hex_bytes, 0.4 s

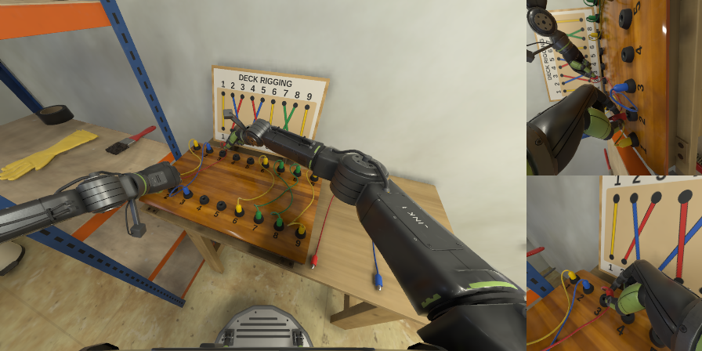R -145 420 576, -66 74 8, 7 -4 100, 4, tips 16 34 124, 16 59 125, 7 45 63, -10 43 56, -22 41 51. L -309 429 385, -41 68 60, -84 -3 -54, 2, tips 19 -35 124, 18 -59 125, 7 -45 63, -10 -43 56, -22 -42 50. Base. Head 0 46. Camera 524, 0 72 70, 100 0 0

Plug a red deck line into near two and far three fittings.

8428038EF800800800FFF8008008008008008008008008008008008008008008007FF804803800800800FFF800800800800800800800800800800800800800800800800800800800800
